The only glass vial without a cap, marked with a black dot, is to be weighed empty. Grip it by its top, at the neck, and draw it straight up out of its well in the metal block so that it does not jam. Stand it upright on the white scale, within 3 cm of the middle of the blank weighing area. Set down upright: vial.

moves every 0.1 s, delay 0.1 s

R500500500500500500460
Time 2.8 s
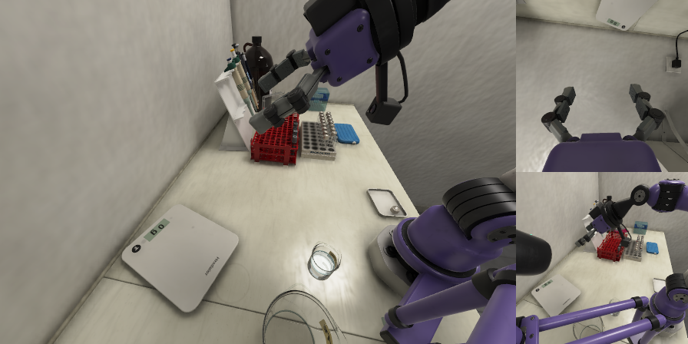C542 R501520302423561516490514401082

R501501501501500500460
R503502504503499499460
R507504508507497497460
R512506513512495496466
R519509520517493494500
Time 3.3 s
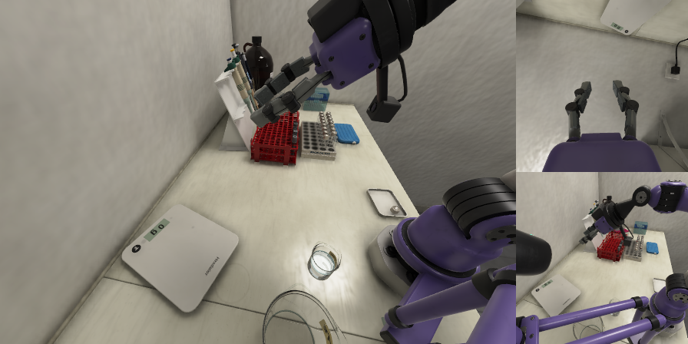C542 R503521305424562519494522403041

R524513527522492490500
R529516532525491487500
R533517535526489484500
R534519537526489481500
R535520538525489479500
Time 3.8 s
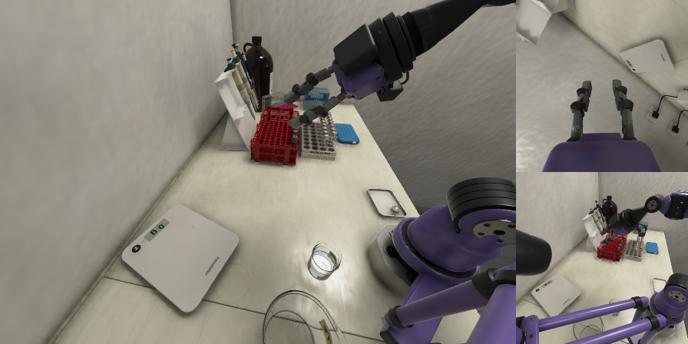C542 R518529321434567534520559422034

R536519537522489477500
R536520537519488476500
R536520536516487475500
R536520536513486474500
R536521536510484474500
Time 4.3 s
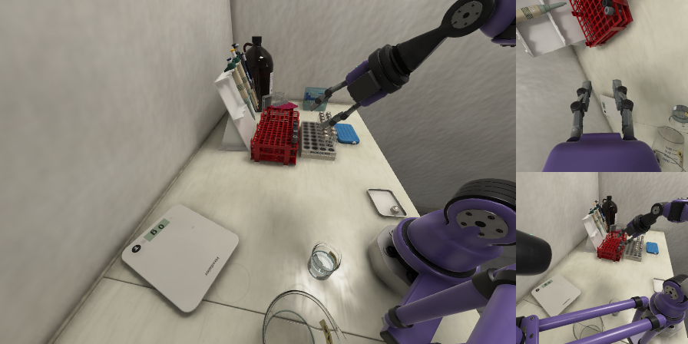C542 R537540341455576547563564456034

R535522536507482475500
R535521535505480477500
R534521534504478478500
R534522535503476479500
R533523535502475481500
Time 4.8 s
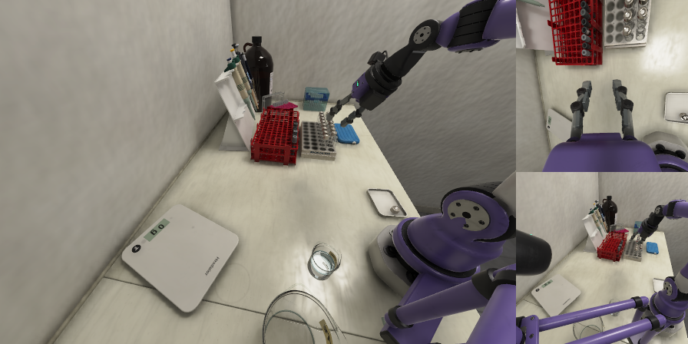C542 R554550358472586543593536489034

R532524534502473483500
R530524533502472485500
R525522528502474488500
R519520523502477490500
R512517517502482493500
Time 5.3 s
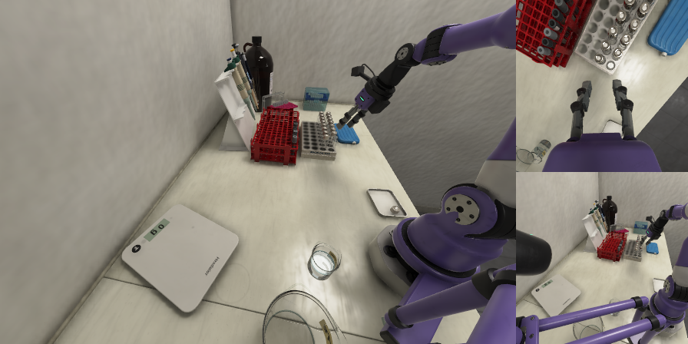C542 R571563376479592533592508538034

R505513511501488495500
R502508506500493497500
hold
hold
R499501500
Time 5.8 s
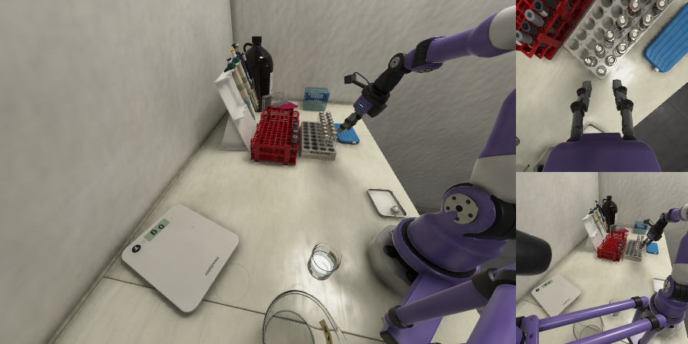C542 R574569381479593530582500557034

R497508502501500500500
R496516503
R496520504
R496519505
R496515505
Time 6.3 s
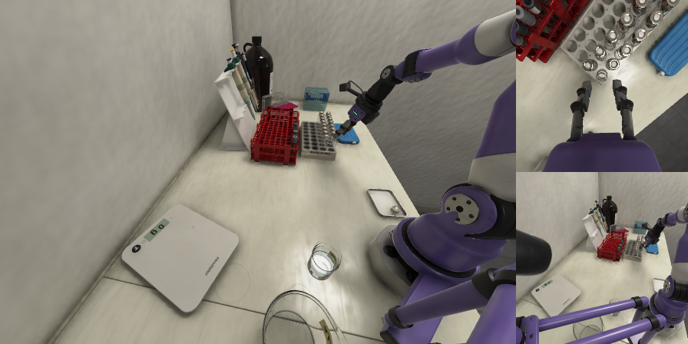C542 R573576383479593530582500557034

R497510503
R499505501
hold
hold
R500499500500500500466
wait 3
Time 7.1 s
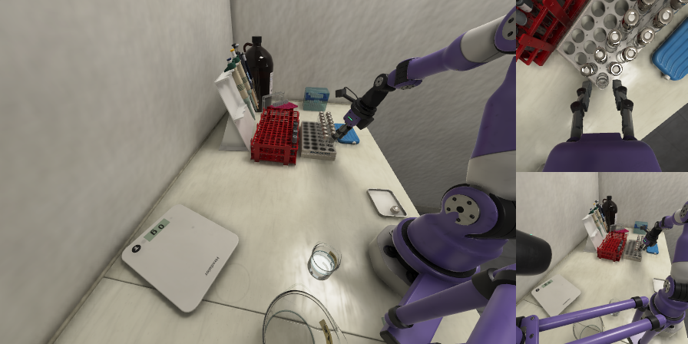C542 R572579384479593531582500557034

hold
hold
hold
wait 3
R500495500
R500488500
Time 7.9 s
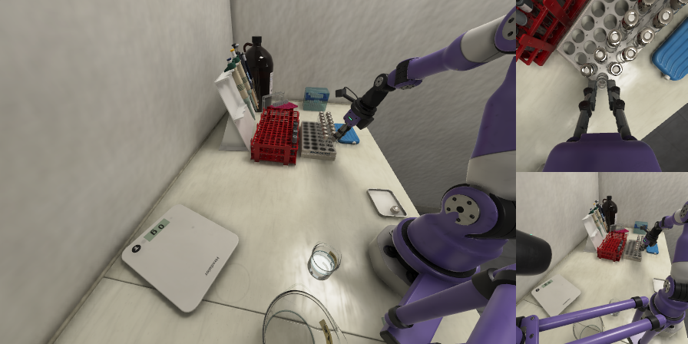C542 R572579384479593531582500557016

R500483501
R499481499
R494478491
R488477481500499500500
R479483471500496500500
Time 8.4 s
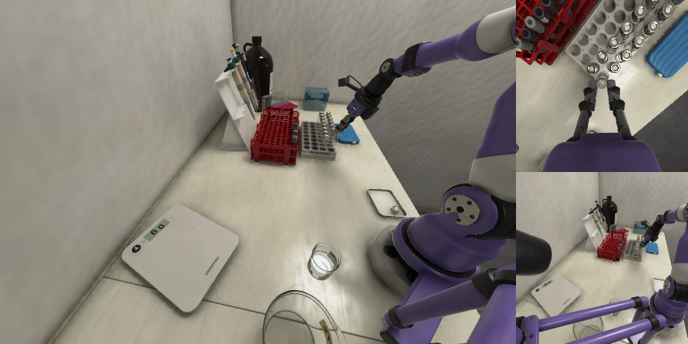C542 R571571383480593531582499557016

R472491462499492501500
R468496458499490501500
R466497458499489500500
R465498459499489500500
R464499460499489500500
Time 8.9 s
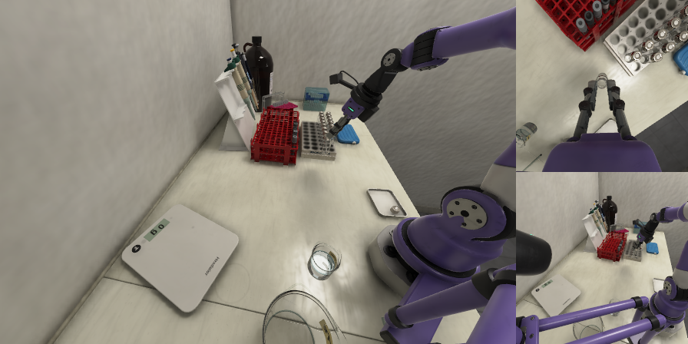C542 R556564362476593528574499567016

R463500461499489501500
R462500462499488501500
R461500462499488500500
R461501463499489500500
R460501464500489501500
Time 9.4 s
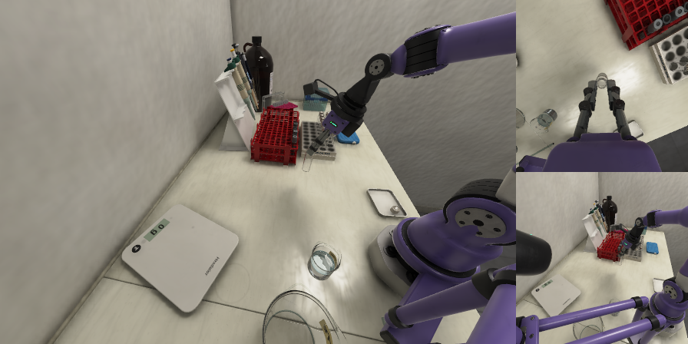C542 R535564341471593522559499581016

R459501464500489501500
R458500465499489501500
R458500467499489501500
R457501468499489501500
R456502468500489501500
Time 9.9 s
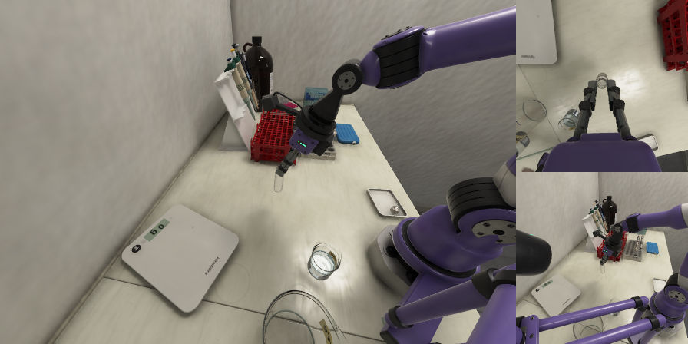C542 R513564323467593516542499591016

R456502468500489501500
R455502470499489501500
R454503471499489501500
R455504472500489501500
R454505472500489501500
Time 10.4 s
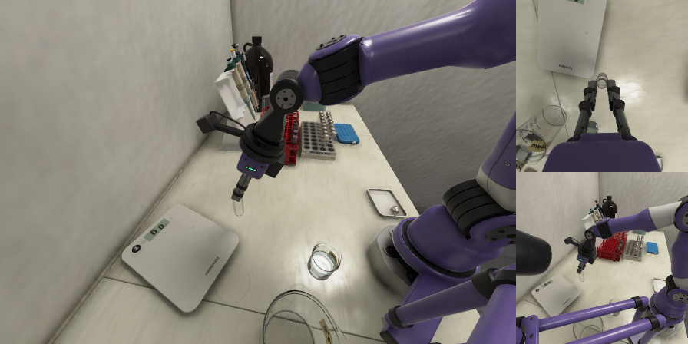C542 R491565308465593509525500597016

R454507473500489501500
R457509477500491501500
R463512481500494501500
R474513486
R485512492499499501500
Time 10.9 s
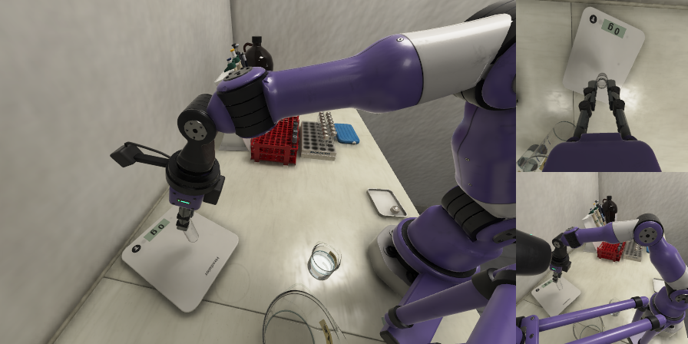C542 R466569293464593503506499600016

R493508496
R498503499
hold
hold
R500506500
R500512500
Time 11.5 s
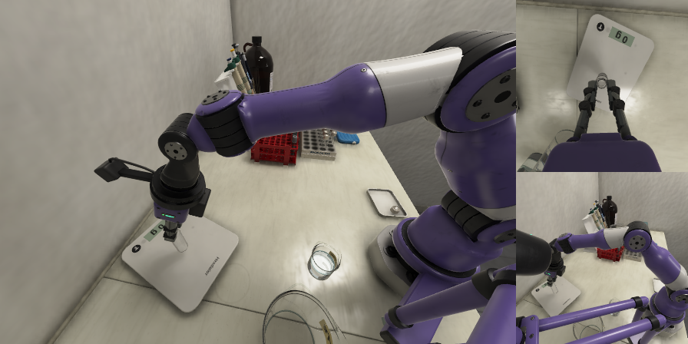C542 R462572291463593502505500600016

R500512500
R500509500
R500506500
R500505500
hold
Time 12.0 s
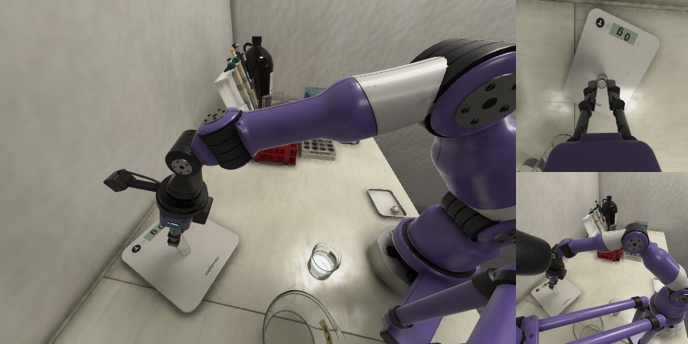C542 R462577291463593502505500600016

hold
R500501500500500500529
hold
hold
hold
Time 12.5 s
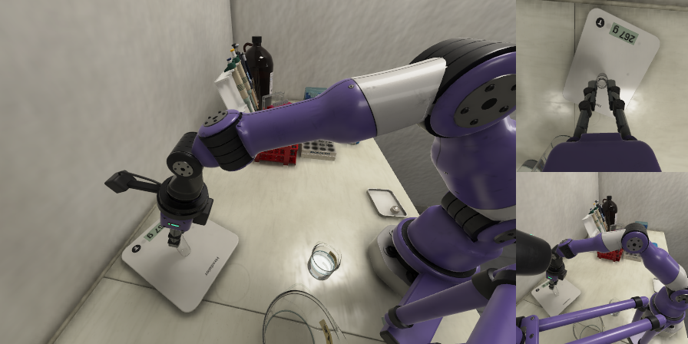C542 R462578291463593502505500600016

hold
hold
hold
hold
R501498500
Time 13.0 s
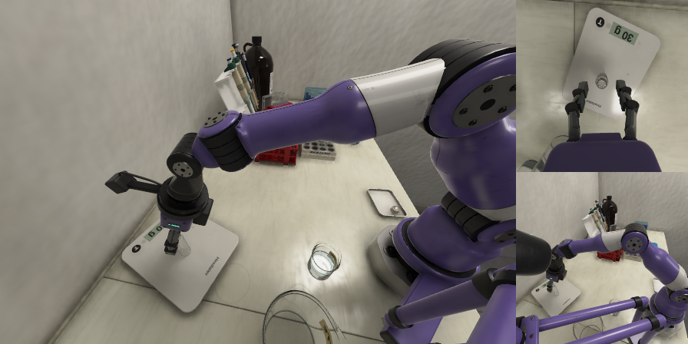C542 R462578291463593502505500600045

R504490500
R508480500500500499500
R510469500500500498500
R511462499500500497500
R508465499
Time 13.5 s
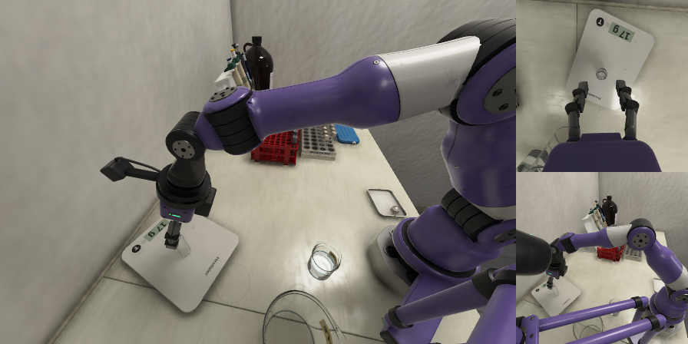C542 R465570291464593502505500600045

R505474500
R503486500500500499500
R501495500
hold
hold
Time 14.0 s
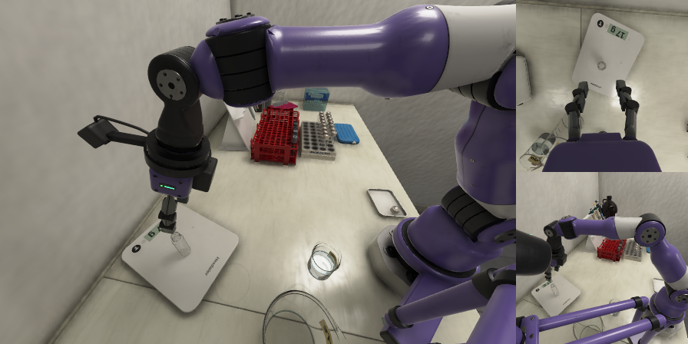C542 R467558291466594502505500600045

hold
hold
hold
hold
hold
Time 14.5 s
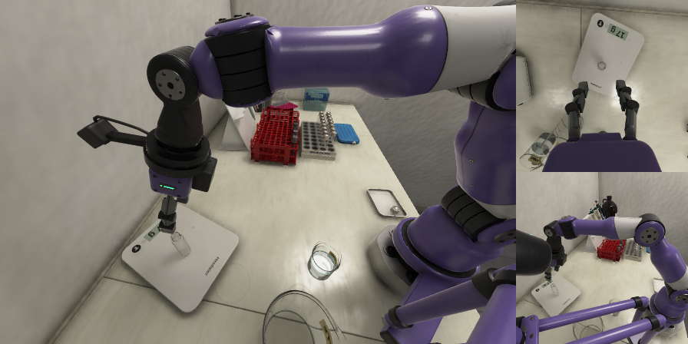C542 R467558291466594502505500600045

hold
hold
hold
hold
hold
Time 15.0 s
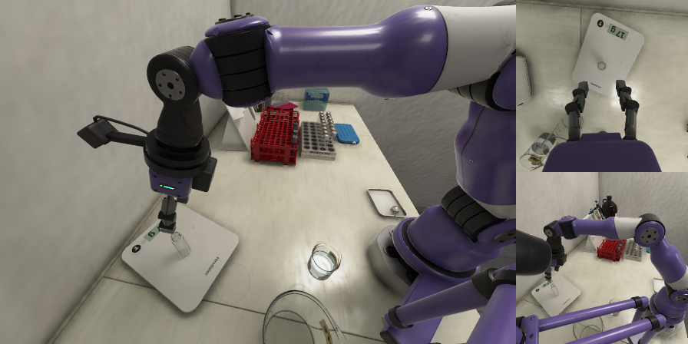C542 R467558291466594502505500600045

done
